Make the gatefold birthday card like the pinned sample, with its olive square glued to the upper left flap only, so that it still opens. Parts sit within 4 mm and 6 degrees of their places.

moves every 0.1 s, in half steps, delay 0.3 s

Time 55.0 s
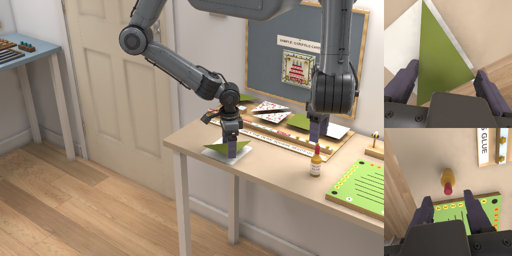C529 R595706594500600500563500578050e578625508 L525734624500600501513501401091e451632639

L500520500
L500514500500502500503
hold
hold
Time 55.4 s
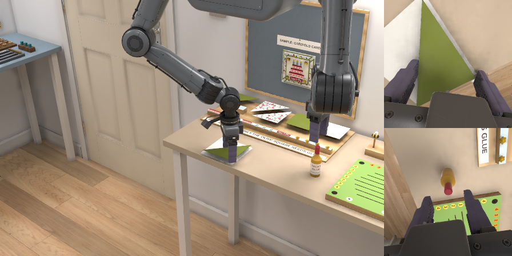C529 R595706594500600500563500578050e578625508 L526740624500600501513501401091e453634638

hold
hold
hold
L499500498
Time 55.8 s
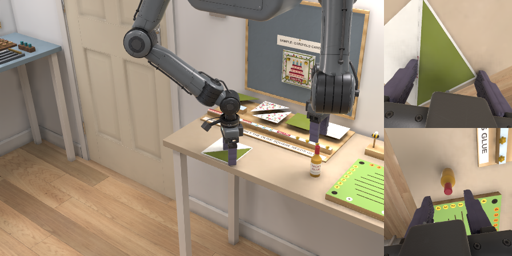C529 R595706594500600500563500578050e578625508 L526741624500600501512501401094e453634638

L499496491
L501492483
L504494472
L505502466
L504510476
L502512492
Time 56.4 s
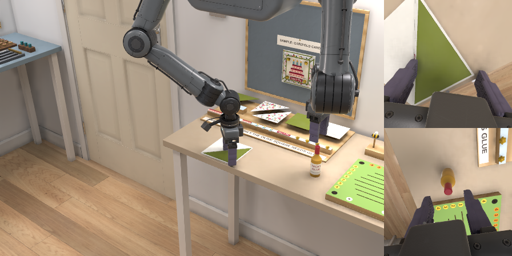C529 R595706594500600500563500578050e578625508 L526740622500600501512501401094e454634638

hold
hold
L498490501
L500470504497500499495
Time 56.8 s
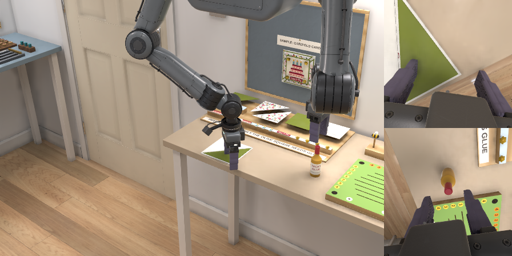C529 R595706594500600500563500578050e578625508 L527742618500600501512501401094e456635637

L507448512
L518436526
L539450551
L558474575
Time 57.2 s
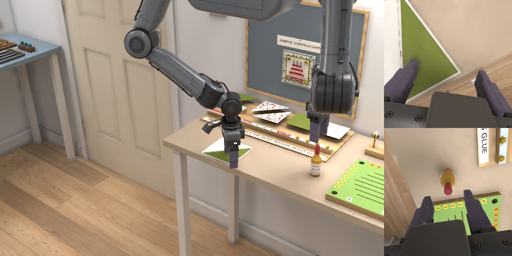C529 R595706594500600500563500578050e578625508 L527737618500600500512500401094e453634638

L568488588
L567492590
L567494590
L567494590500502500500
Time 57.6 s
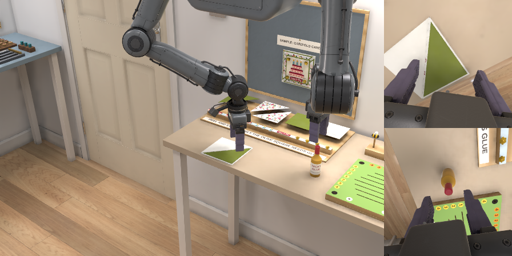C529 R595706594500600500563500578050e578625508 L534728629500600500512500401089e454634638

L567494590
L567494590
L569494589
L569494589
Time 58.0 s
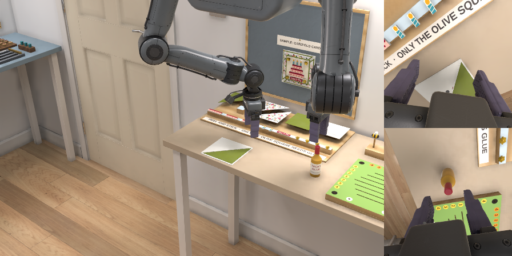C529 R596706594500600500563500578050e578625508 L551727651500600499511499401089e470641634

L565494587
L558494579
L544496560
L527496537
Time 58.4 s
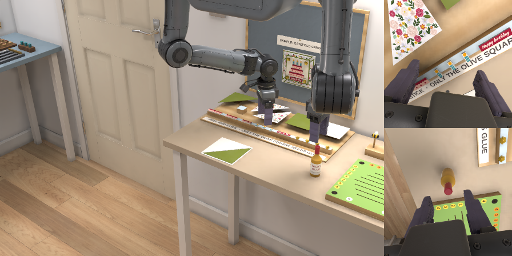C529 R595706594500600500563500578050e578625508 L564726668500600499511499401089e484643638

L512498516
hold
L497502499500502500500
hold
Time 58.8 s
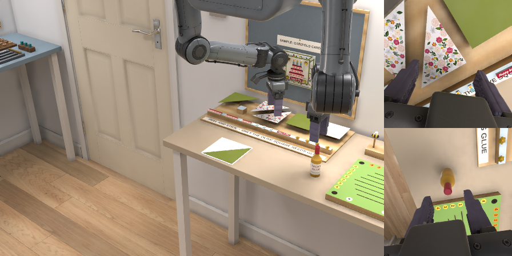C529 R596706594500600500563500578050e578625508 L575725682500600499511499401089e497643645

L500500500
L500502500
L500516500
L500530500
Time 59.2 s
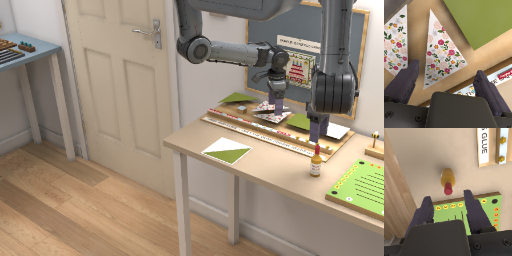C529 R595706594500600500563500578050e578625508 L574725683500600499510499401089e497643645

L501536502
L501536502502498499500
L500530500
L500522500
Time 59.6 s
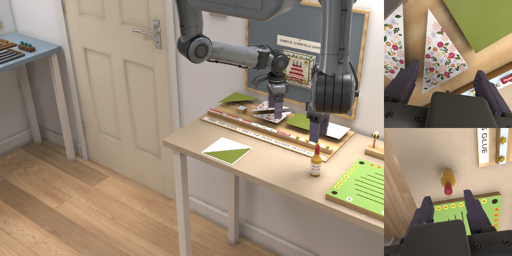C529 R595706594500600500563500578050e578625508 L574730683500600499510499401089e499643647

L501510502
hold
hold
L499500498500500500493
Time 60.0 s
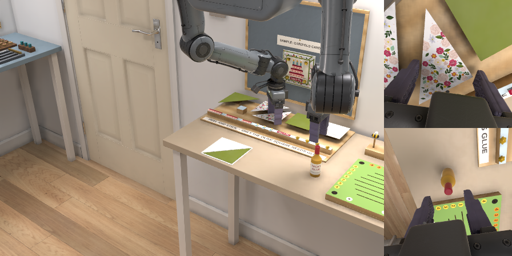C529 R596706594500600500563500578050e578625508 L575735683500600500511500401089e500643648

hold
L500500500
hold
hold
hold
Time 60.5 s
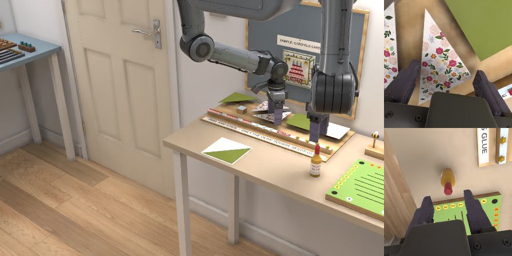C529 R595706594500600500563500578050e578625508 L574735683500600500511500401082e500643648

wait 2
L499486498
L497470495
L487458487
L477456474
L458470451
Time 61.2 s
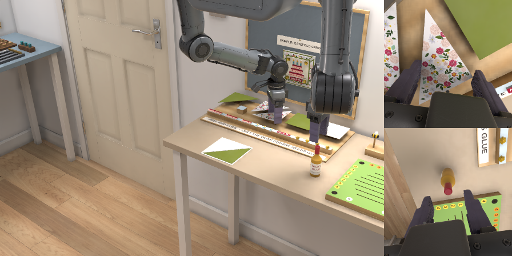C529 R596706594500600500563500578050e578625508 L574732682500600500511500401082e498643647

L441488431
L429498419
L430500416
L430502416500498500500
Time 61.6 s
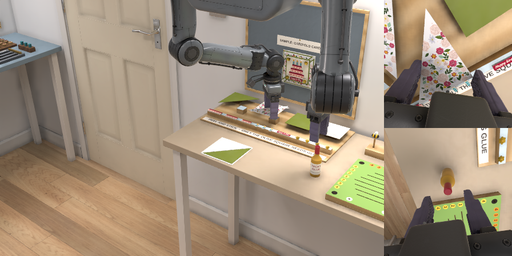C529 R596706594500600500563500578050e578625508 L566725672500600500511500401082e486643639

L430504416
L431508418
L433512421
L434520423e445476503
